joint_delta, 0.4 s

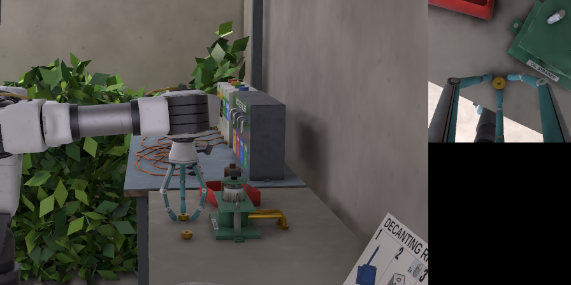R joints 100 8 -97 86 -85 84 -8, 481 125 868, 0 0 -100, -8 -100 0, 43, tips 0 -28 200, 24 14 200, -24 14 200. Torso joints 280. Camera 263 -1552 1377, 17 97 -18, 98 -18 0

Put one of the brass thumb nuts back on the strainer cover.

R500500500499500500500481t500511500i493496500m508495500
